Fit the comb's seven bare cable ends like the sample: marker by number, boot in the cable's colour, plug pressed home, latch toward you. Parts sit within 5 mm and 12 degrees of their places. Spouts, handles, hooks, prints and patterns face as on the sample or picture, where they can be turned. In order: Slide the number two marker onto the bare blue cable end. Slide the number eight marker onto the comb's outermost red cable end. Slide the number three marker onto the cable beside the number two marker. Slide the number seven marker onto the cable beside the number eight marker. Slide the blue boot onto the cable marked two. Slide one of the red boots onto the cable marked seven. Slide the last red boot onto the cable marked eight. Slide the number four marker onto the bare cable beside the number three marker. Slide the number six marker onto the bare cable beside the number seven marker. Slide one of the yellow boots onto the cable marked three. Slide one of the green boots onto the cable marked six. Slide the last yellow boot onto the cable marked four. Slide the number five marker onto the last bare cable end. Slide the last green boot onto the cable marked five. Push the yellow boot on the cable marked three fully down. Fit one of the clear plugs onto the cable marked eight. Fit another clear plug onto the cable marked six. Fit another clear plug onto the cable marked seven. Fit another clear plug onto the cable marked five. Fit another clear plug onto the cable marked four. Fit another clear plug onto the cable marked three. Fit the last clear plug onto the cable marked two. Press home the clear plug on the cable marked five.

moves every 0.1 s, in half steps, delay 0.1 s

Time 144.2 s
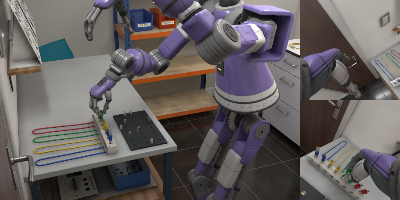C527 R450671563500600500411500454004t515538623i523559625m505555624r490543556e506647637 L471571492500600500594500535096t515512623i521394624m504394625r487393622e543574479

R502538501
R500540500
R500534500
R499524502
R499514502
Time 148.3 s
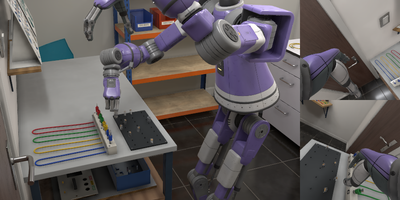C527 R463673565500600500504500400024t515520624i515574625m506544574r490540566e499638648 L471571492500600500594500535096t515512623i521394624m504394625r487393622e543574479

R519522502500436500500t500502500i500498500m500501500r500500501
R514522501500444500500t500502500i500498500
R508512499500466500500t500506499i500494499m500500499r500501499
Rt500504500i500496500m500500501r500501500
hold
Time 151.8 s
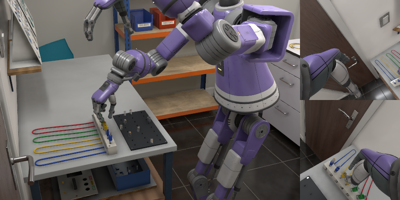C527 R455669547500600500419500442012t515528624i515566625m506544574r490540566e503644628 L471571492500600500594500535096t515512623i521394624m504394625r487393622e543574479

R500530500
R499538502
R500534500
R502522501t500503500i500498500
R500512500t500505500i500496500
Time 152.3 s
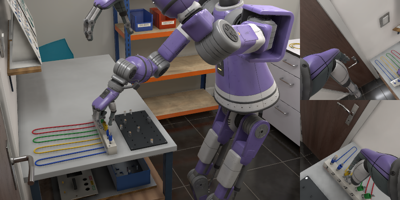C527 R455676547500600500418500443012t515528624i515566625m506544574r490540566e505647627 L471571492500600500594500535096t515512623i521394624m504394625r487393622e543574479

R500504500
Rt500504500i500496500
Rt500503500i500496500
Rt500503500i500496500
Rt500504500i501495500
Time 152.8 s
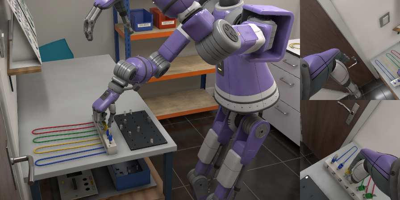C527 R455677547500600500418500443003t515534624i515561625m506543574r490540566e506647627 L471571492500600500594500535096t515512623i521394624m504394625r487393622e543574479

Rt500502499i500497499
Rt501508497i502491497m500500498r500500498
Rt501514495i502486494m500500497r500500497
R500502500t502516494i503484494
R500512500m500500497r500500497
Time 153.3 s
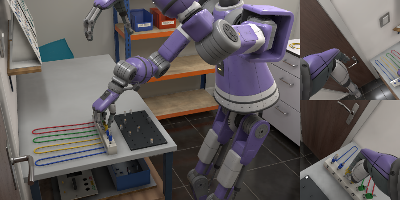C527 R455677547500600500418500443001t515535624i516559625m506544573r490540565e506647627 L471571492500600500594500535096t515512623i521394624m504394625r487393622e543574479

R500522500m500500497r500500497
R500520500m500500497
Rm500500497r500500497
hold
Rt502516495m500500497r500501497
hold
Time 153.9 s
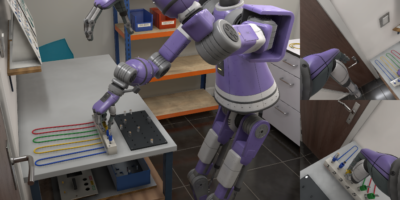C527 R455679546500600500418500443000t515535624i517557625m506544568r490540560e506647627 L471571492500600500594500535096t515512623i521394624m504394625r487393622e543574479

R500506503m500500497r500501498
R500504503t501512496i501490496
Rt500504499i500496499m500500501r500500501
Rt500499500i500501500
Rt500498500
Rt500498500i500501500
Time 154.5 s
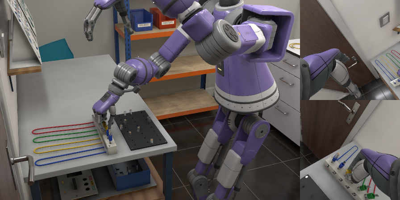C527 R455679547500600500418500443002t515534624i516559625m507544566r490541558e506648627 L471571492500600500594500535096t515512623i521394624m504394625r487393622e543574479

R500502500t500498500i500502500
Rt500496500i500504500
Rt500497500
Ri499503500m500500502r500499502
Rt500498500i499502500r500499505
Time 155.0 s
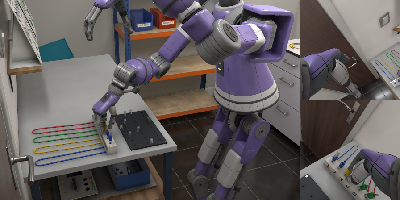C527 R455680547500600500418500443008t515530624i516563625m506544566r490541558e506648627 L471571492500600500594500535096t515512623i521394624m504394625r487393622e543574479

R500496500i499502500m500500502r500499506
R500478500m500500502r500500505
R500458500m500500502
R500450500m500500502
R500452500m500500502r500500501
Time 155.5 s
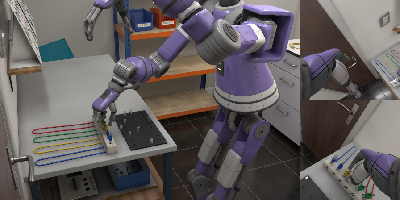C527 R455675547500600500418500443011t515528624i515566625m507544569r490540565e505647627 L471571492500600500594500535096t515512623i521394624m504394625r487393622e543574479

R500470500m500500502
Rm500500502
Rm500500502
Rt501501500i500498500m500500503
Rt501502500
Rt501507498i501493498m500500499r500500498
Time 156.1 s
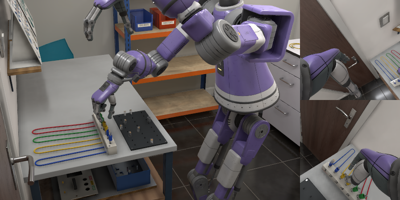C527 R455669547500600500418500443011t515528624i515566625m507543573r490540566e503645626 L471571492500600500594500535096t515512623i521394624m504394625r487393622e543574479

Rt500499500i500499500m499500500r499500500
Rt500505499i500495499m500500499r500500499
Rt500509498i501491497m500500497r500500497
Rt500498501i500501500m500500501r500500501
Rt500502500i500498500m500500501r500500501
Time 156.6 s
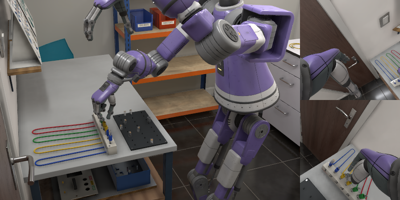C527 R455669547500600500418500443000t516537622i516556623m507543572r490540563e503645626 L471571492500600500594500535096t515512623i521394624m504394625r487393622e543574479

R502500501t500494502i499508502m500500503r500500503
R506500512500502500500i499504501r500500501
R512500530i499504501
R523504552500504500500
R532508569500506500500
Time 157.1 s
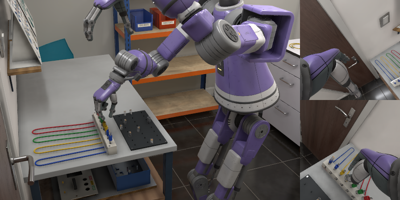C527 R457668551500600500417500444007t515531624i515563625m507543575r490540566e504646629 L471571492500600501594500535096t515512623i521394624m504394625r487393622e543574479

R536516583500508500500
R537524584501508498500
R536532580501506498500
R530534571500506500500
R523528552e529498557
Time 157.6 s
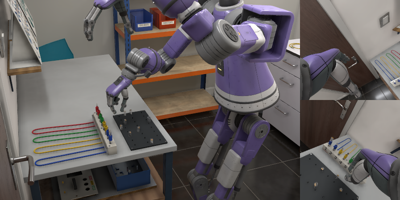C527 R466675573500600500414500450007t516531624i515563625m507543575r490540566e514650649 L471571492500600501594500535096t515512623i521394624m504394625r487393622e543574479

R515518533501504498500
R507510516
hold
hold
hold
R503516500
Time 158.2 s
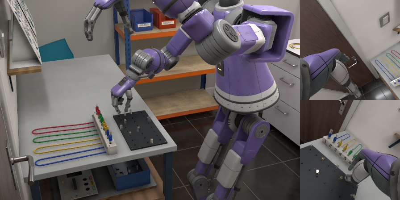C527 R469678579500600500412500452007t516531624i515563625m507543575r490540566e518650658 L471571492500600500594500535096t515512623i521394624m504394625r487393622e543574479

R507532501
R510544500
R508548499
R506540499
R503528500t499503500i500498500
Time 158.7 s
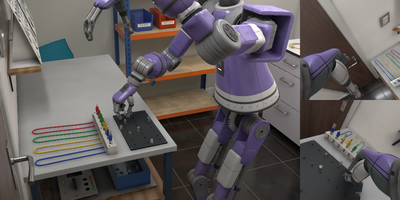C527 R470687579500600501412501452007t516531624i515563625m507543575r490540566e522652659 L471571492500600500594500535096t515512623i521394624m504394625r487393622e543574479

Rt499505500i500496500
R502504501
Rt500504500i500496500
R500500500t500504500i500495500
Rt500504500
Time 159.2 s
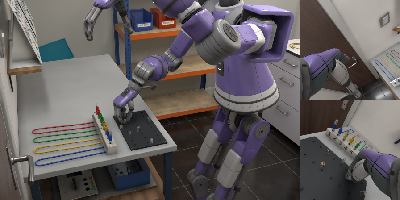C527 R471690579500600500412500452001t515535624i516560625m507543575r490540566e524653659 L471571492500600500594500535096t515512623i521394624m504394625r487393622e543574479

Rt500501500i500497500
Rt501504498i501495498m500500499r500500499
Rt501508497i501491496m500500497r500500497
hold
Rt501509497m500500497r500500497
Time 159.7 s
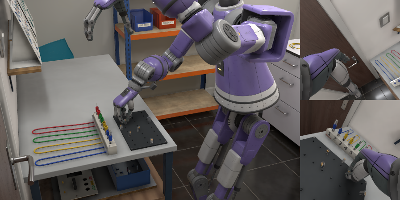C527 R471690579500600500412500452000t515537624i516557625m507543573r490540565e523653659 L471571492500600500594500535096t515512623i521394624m504394625r487393622e543574479

R500498500500494500500i501492498m500500497r500500497
R500494500500484500500m500500497
R500492500499462502500t501508498m500500497r500500497
R503494500500442500500
R502498501498436499500m500500497r500501497
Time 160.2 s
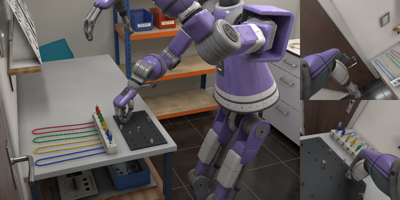C527 R471689579500600500417500444000t515538624i516557626m507544569r490540561e521650662 L471571492500600500594500535096t515512623i521394624m504394625r487393622e543574479

R502502501498438499500
R500504500500456500500
R500506500500474500500t501506498i501493498m500500498r500501499
R500504500498488499500t500502499i500498499m499500500r500500501
Rt500499500i500501500m500500501
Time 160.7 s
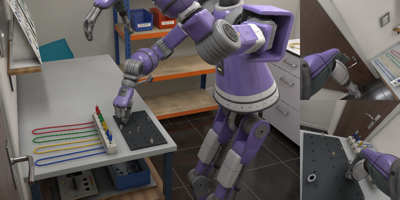C527 R471690579500600501455500410000t515538624i516557626m507544566r490541557e513642668 L471571492500600500594500535096t515512623i521394624m504394625r487393622e543574479

Rt500499500r500499501
Rt500498500i500502500
Rt500498500i499503500
Rt500495500i499505500m500500501r500500501
Rm500499503r500499504
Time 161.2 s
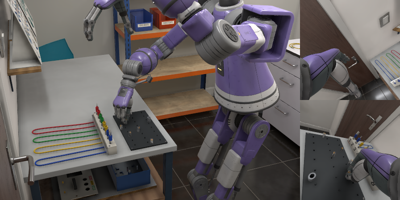C527 R471690579500600500457500410001t515536624i516559626m507544567r490541558e513641668 L471571492500600500594500535096t515512623i521394624m504394625r487393622e543574479

Rm500498504r500499506
Ri500501500m500499504
R500498500r500500503
R502484501m499500502r500500502
R500470500500504500500m499500502
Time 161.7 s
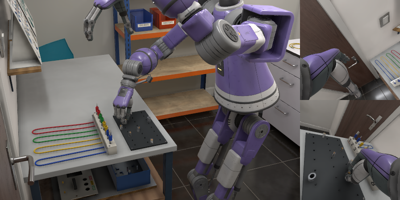C527 R471690579500600500457500410007t515531624i515563626m507542572r490540564e513641668 L471571492500600500594500535096t515512623i521394624m504394625r487393622e543574479

R499472502500528500500m500501502
R497484503500554500500
R500488503500568500500m500501501
R499488502502570501500
R497488503502572501500
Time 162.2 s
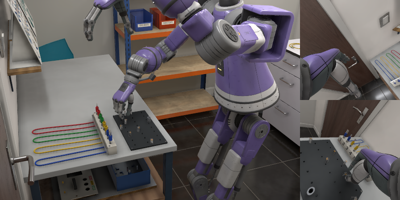C527 R471684580500600500430500429008t515531624i515564626m507543574r490540566e517645666 L471571492500600500594500535096t515512623i521394624m504394625r487393622e543574479

R497488503500570500500
R499490502500570500500
R499490502502570501500e511530432
R497490503503572500500e506524425
R497490503503572500500e506520423
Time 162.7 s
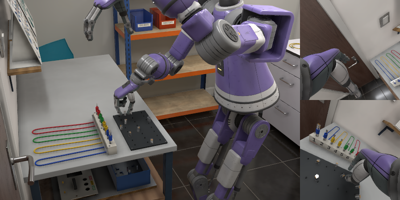C527 R471681581500600499401500487008t515531624i515564626m506543574r490540566e523655651 L471571492500600500594500535096t515512623i521394624m504394625r487393622e543574479

R499490502502568501500e503514423
R500490500500564500500e502508427
R500494500501540498500
hold
hold
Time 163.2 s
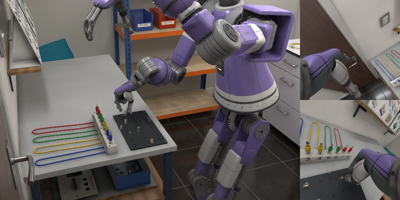C527 R470679581500600499409500541008t515531624i515564626m506543574r490540566e525659633 L471571492500600500594500535096t515512623i521394624m504394625r487393622e543574479

hold
R503514497500506500500
R505532494500512500500
R506544492500514500500
R505550494500512500500
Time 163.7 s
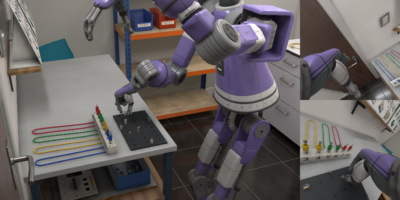C527 R471681581500600500411500546008t515531624i515564626m506543574r490540566e526659632 L471571492500600500594500535096t515512623i521394624m504394625r487393622e543574479

R504540495
R501526498t500503500i500496500
R500514500t500505500i500494500
Ri501493500
Rt500505500i501493500
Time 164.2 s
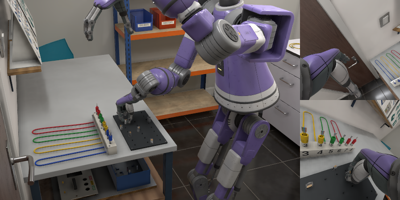C527 R471691580500600500415500552004t515533624i515561626m506543574r490540566e530661631 L471571492500600500594500535096t515512623i521394624m504394625r487393622e543574479

Rt500501500i500496499
Rt501505498i501493497m500500499
Rt501510496i502489495m500500497r500500497
Rt501514495i502487495
R500496500i502488496m500500497r500500497
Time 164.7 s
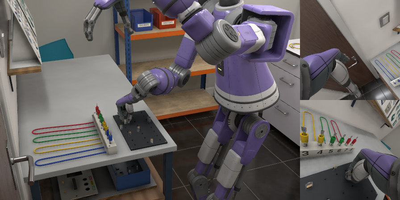C527 R472691580500600500415500552000t515535624i516557625m506544573r490540565e530661631 L471571492500600500594500535096t515512623i521394624m504394625r487393622e543574479

R500482500m500500497r500500497
R500464500500496500500t502512496m500500497
R497458500500474500500m500500497r500500497e480492525
R494460501500450500500e474488551
R490464502500438500500m500500497r500501497e474486564
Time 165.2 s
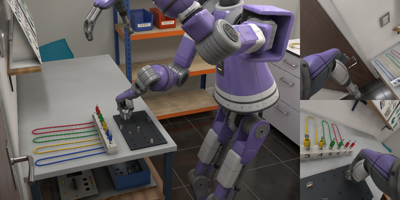C527 R472686580500600500413500549000t515536624i516557626m506544569r490540561e527660632 L471571492500600500594500535096t515512623i521394624m504394625r487393622e543574479

R483468505500434500500
R478470505500432500500
R475472505500432500500m500500497r500501498
R474476507498434499500
R471478507498434499500
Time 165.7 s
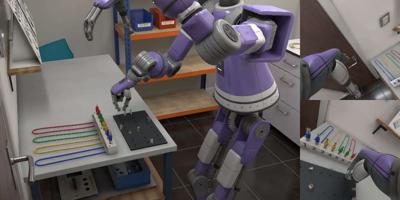C527 R467677581500600501400500491000t515536624i516557626m506544566r490541557e519654650 L471571492500600500594500535096t515512623i521394624m504394625r487393622e543574479

R468480508497434500500m500501499r500502499
R468482508497434500500
R467484506500434500500
R467486506500436500500
R464488510498434499500
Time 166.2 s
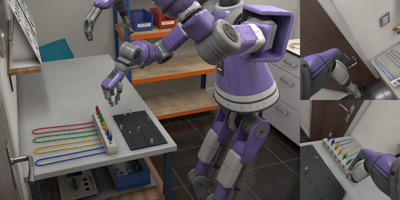C527 R459671582500600501429500430000t515536624i516557626m506545563r490543555e510642663 L471571492500600500594500535096t515512623i521394624m504394625r487393622e543574479

R464492510498434499500
R464494507498434499500
R464496507500432500500
R465498508500432500500
R465500508500434500500
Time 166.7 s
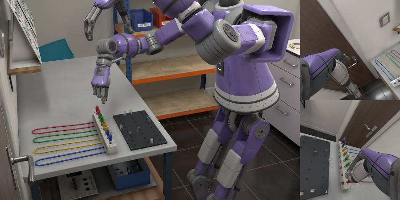C527 R449669585500600500483500401000t515536624i516557626m506545563r490543555e499632661 L471571492500600500594500535096t515512623i521394624m504394625r487393622e543574479

R467500506500442500500
R473500504500458500500
R483500505500476500500
hold
hold
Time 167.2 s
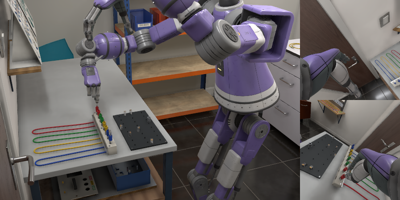C527 R441668586501600500528499404000t515536624i516557626m506545563r490543555e490626649 L471571492500600500594500535096t515512623i521394624m504394625r487393622e543574479

hold
R498504499
R498508499
R498510499
R500510500
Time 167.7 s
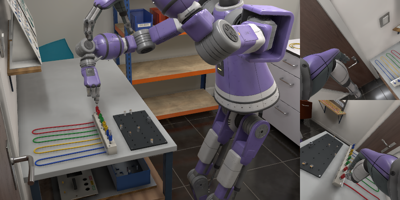C527 R441669586500600500528500404000t515536624i516557626m506545563r490543555e490627649 L471571492500600500594500535096t515512623i521394624m504394625r487393622e543574479

R500512500
R500512500
R500508500
hold
hold
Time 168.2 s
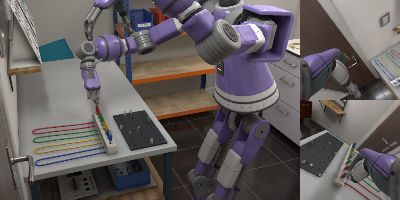C527 R441672586500600500528500404000t515536624i516557626m506545563r490543555e491627649 L471571492500600500594500535096t515512623i521394624m504394625r487393622e543574479

R500504500500500503500t502514495i503486494
R500508500499498504500t502515495i503485494
R500510500498494509500
R500508500498492509500i502485494
R500510500501506498500t502516495
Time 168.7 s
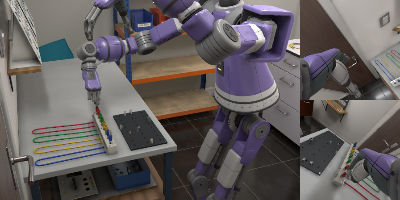C527 R441673586496600499531500405000t515536624i517556625m506545563r490543555e492628649 L471571492500600500594500535096t515512623i521394624m504394625r487393622e543574479

R500512500503518490500
R500512500500504497500
R502514501497486507500
R502514501502494501500
R500512500505508491500
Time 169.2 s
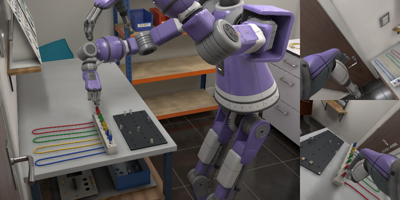C527 R441674586496600498530500405000t515536624i518556625m506545563r490543555e492629650 L471571492500600500594500535096t515512623i521394624m504394625r487393622e543574479

R498506499503506490500
R500500500501498496500
R500500500500496500500
R500500500t503516494
hold
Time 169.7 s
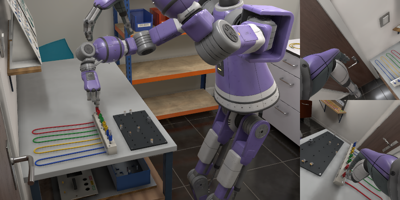C527 R441674586500600500528500404000t515536624i518556625m506545563r490543555e491628648 L471571492500600500594500535096t515512623i521394624m504394625r487393622e543574479

hold
R501502498498494506500t503517494i501484494
R503504500497492510500t504518493i502483493
R500506500499506502500
R500510500503518490500
R501512498503504497500
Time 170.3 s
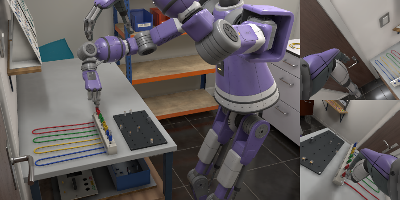C527 R441674586497600499529500404000t516536624i518556625m506545563r490543555e492629649 L471571492500600500594500535096t515512623i521394624m504394625r487393622e543574479

R503514500498484509500
R503514500500492503500
R502514501503510490500
R500506500503508490500
R502498501503498497500
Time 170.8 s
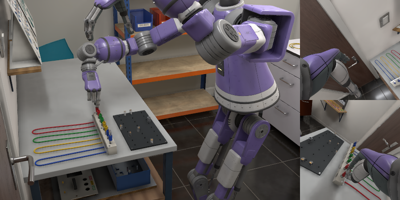C527 R441674586497600499529500404000t516536624i519556625m506545563r490543555e492629649 L471571492500600500594500535096t515512623i521394624m504394625r487393622e543574479

R503498500
R503500500500498500500
hold
hold
R500508500500492500500t505521492i501480492
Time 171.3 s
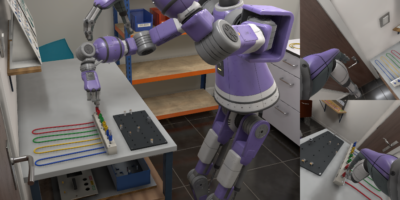C527 R441674586500600500528500404000t516536624i519556625m506545563r490543555e491628648 L471571492500600500594500535096t515512623i521394624m504394625r487393622e543574479

R500514500500488500500t505525489i502477489
R503518500500504500500t505526489i502476488
R504520501501520498500
R502520501501506498500t504526489i504477489
R500522500501486498500
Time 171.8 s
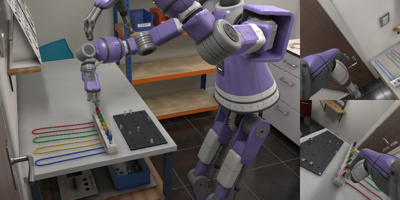C527 R441674586499600500526500403000t517536624i517555625m506545563r490543555e492629648 L471571492500600500594500535096t515512623i521394624m504394625r487393622e543574479

R502522501501494498500
R502522501501510498500t501525489i505476488
R502516501501508498500
R502514501501498498500
R502504501
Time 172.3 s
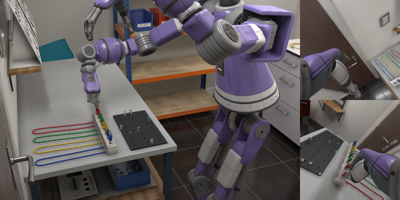C527 R441676586500600500526500404000t517536624i516555625m506545563r490543555e492629648 L471571492500600500594500535096t515512623i521394624m504394625r487393622e543574479

R502494501
R502494501
hold
hold
R500496500
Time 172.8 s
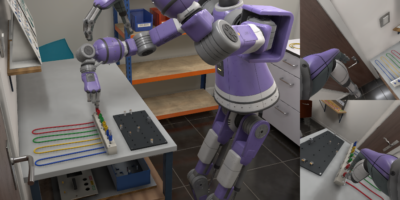C527 R441675586500600500528500404000t516536624i516555625m506545563r490543555e491629648 L470571492500600500594500535096t515512623i521394624m504394625r487393622e543574479

Rt502520493i504481492
Rt500507498i501493498
Rt500499500i500501500
Rt500499500
Rt500498499i500501499
Rt500498500i500502500
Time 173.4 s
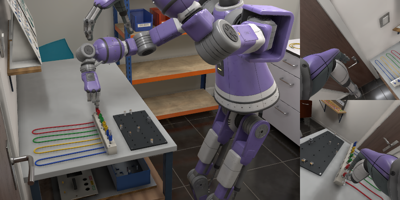C527 R441674586500600500528500404003t516534624i516558625m506545563r490543555e491629648 L471571492500600500594500535096t515512623i521394624m504394625r487393622e543574479

Rt500498500i500502500
hold
R500498500i500502500m500498503r500498504
R500484500t499500500i499502500m500499503r500497506
R505470497500504500500i499502500m500499507r500498507
R521472481500522500500t499500500m500501505r500499506
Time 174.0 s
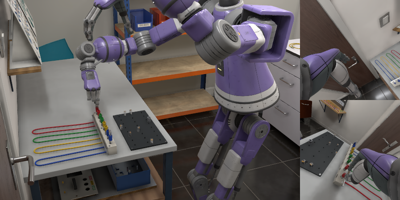C527 R441673586500600500528500404006t516532624i516560625m507544565r490541559e491628648 L471571492500600500594500535096t515512623i521394624m504394625r487393622e543574479

R539484465500544500500i500501500m500500504r500500505e526518541
R547494458500558500500m500500502e533524542
R548500457500562500500m500500502
R549504455500566500500m500500502
R549508455498566499500m500500502
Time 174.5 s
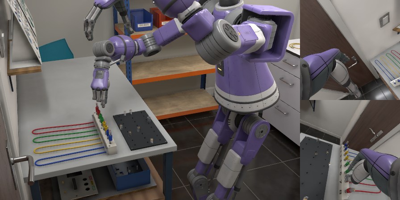C527 R452669576500600501482501402007t515531624i515562625m507544571r490541566e497633656 L471571492500600500594500535096t515512623i521394624m504394625r487393622e543574479

R548510454497564500500m500500502
R546514455500564500500
R546518455500566500500m499500502
R542520457500566500500
R544522458500566500500
